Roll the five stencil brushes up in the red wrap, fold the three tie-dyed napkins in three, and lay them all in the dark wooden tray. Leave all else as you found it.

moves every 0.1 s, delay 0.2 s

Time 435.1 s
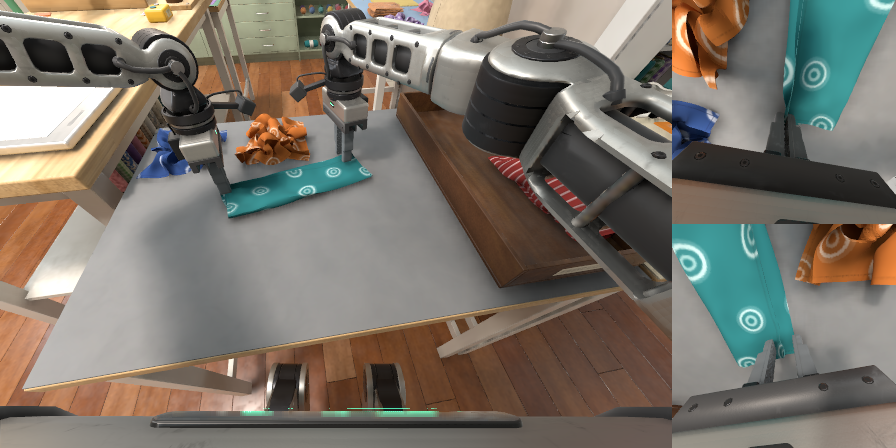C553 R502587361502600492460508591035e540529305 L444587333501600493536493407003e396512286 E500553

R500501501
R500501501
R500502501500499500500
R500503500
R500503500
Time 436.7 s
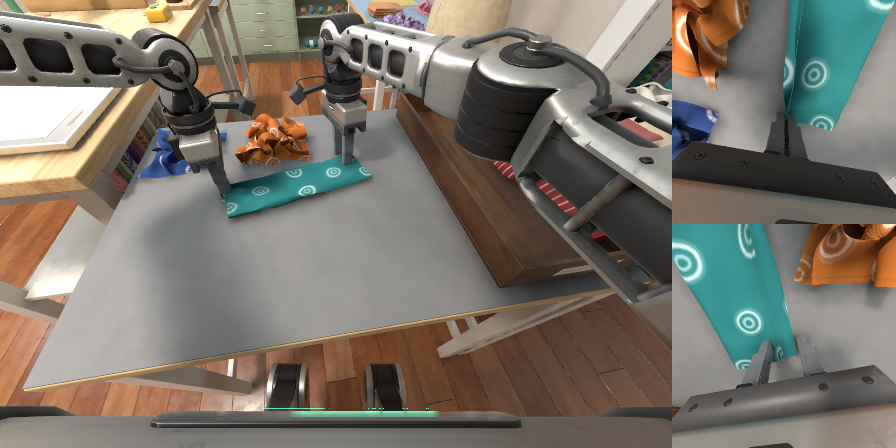C553 R502589361502600492460508591035e540530305 L444587333501600493536493407003e396512286 E500553

hold
R500501500
R500503500
R500504499
R500504499
hold
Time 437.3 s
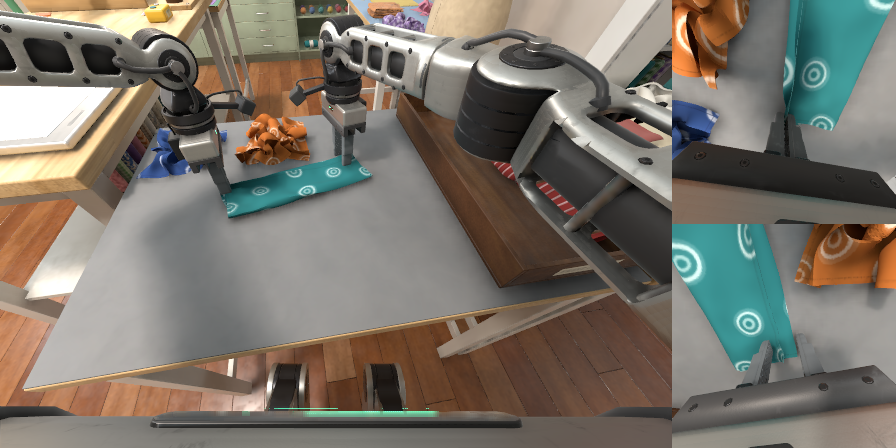C553 R502589361502600492460508591035e541530305 L444587333501600493536493407003e396512286 E500553

hold
R500505500497500500500
R501505499495500499497
R501505499496500499500
R501506497497500500497
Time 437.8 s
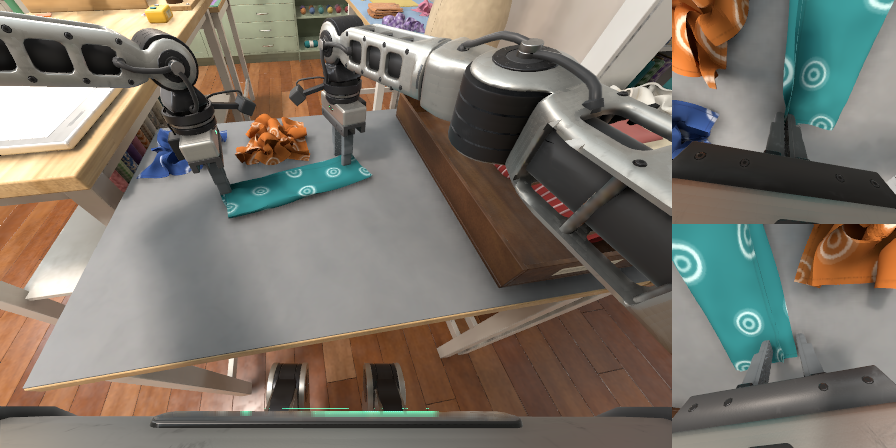C553 R502589361502599490460510591032e536531304 L444587333501600493536493407003e396512286 E500553

R501506497498500500500
R502505495497500499496
hold
R503505494498500499495
R503505493
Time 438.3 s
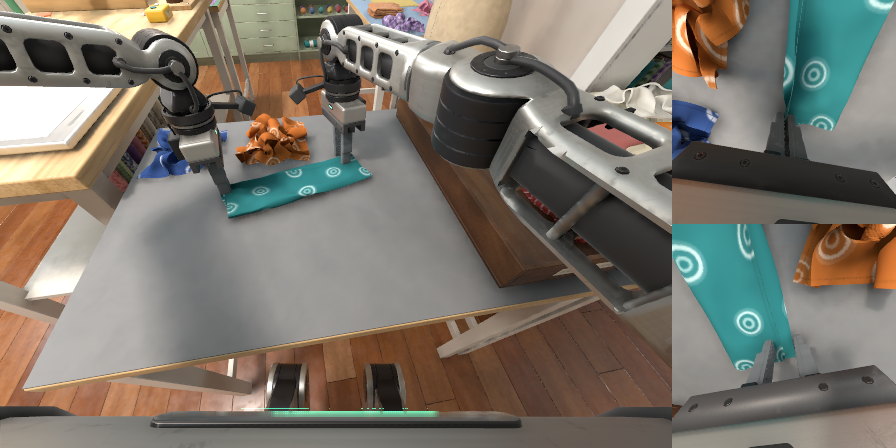C553 R502589361502599488460511591027e534531303 L444587333501600493536493407003e396512286 E500553

R503505494497500500497
hold
R502505495497500499497
hold
R502505495496500499496
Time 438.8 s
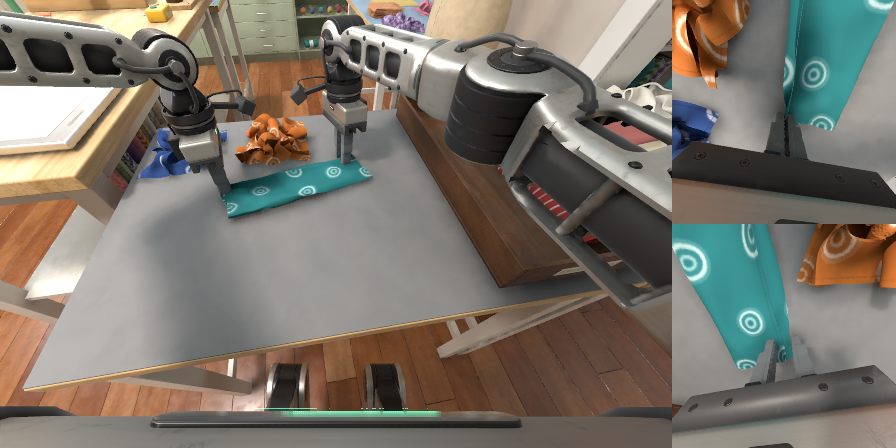C553 R502589360502599488459512591020e538531304 L444587333501600493536493407003e396512286 E500553

hold
R502505495497500499497 L500500500
R502505495497500499500
R502505495497500499496
R502505495497500499500
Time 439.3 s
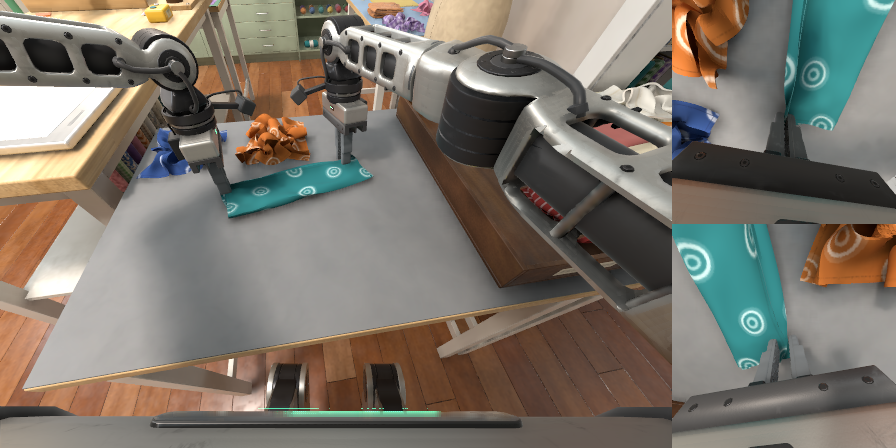C553 R503589359502599485459514590015e535531304 L444587333501600493536493407003e396512286 E500553

R503505495497500499494
R503504495497500499494
R504504496
hold
R503504498500501500495
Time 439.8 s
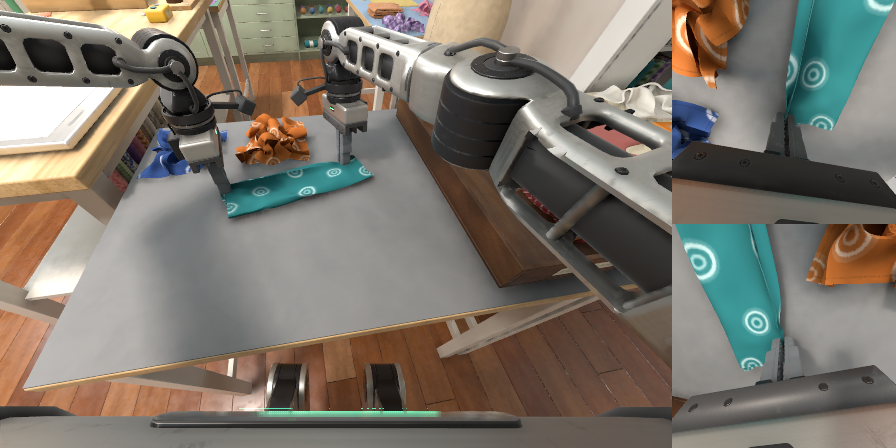C553 R503589357503598482459517590004e536532304 L444587333501600494536493407003e396512286 E500553

hold
R502504499499500499500
hold
hold
hold
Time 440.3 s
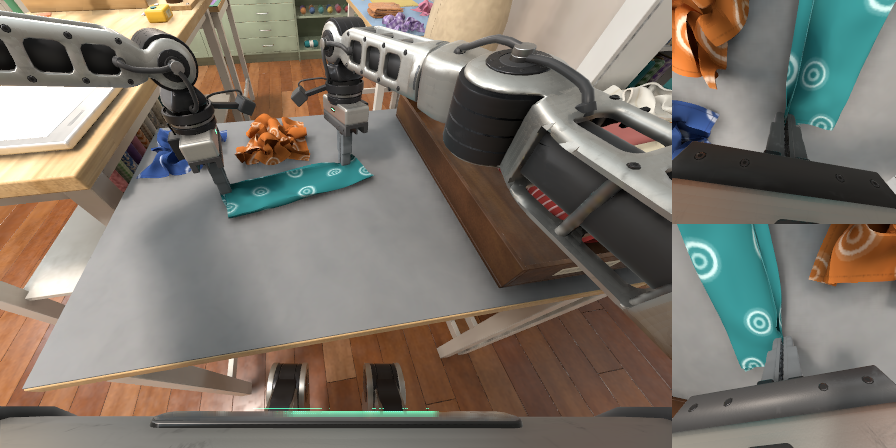C553 R503589357503598482460517590002e537531304 L444587333501600493536493407003e396512286 E500553

R502501499501500499500 L500499500
R503498499502501499500 L500498500
R503494499502501500500 L500497500
R502491499502501500500 L500496499
R502489498503501500500 L500494499
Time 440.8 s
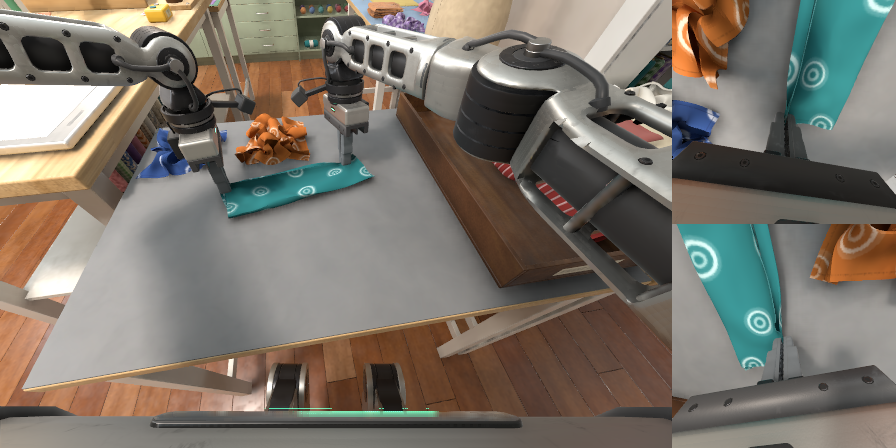C553 R504588357503599485460515590002e542530305 L444586333501600493536493407003e396511286 E500553

R502488498503501500500 L500493498
R503486497503501500500 L501490498501500501500e500492497
R503485496502501500500 L501487498e500490496
R503484495502501501500 L502485497501500500500
R503483495502501501500 L501484496501500500500
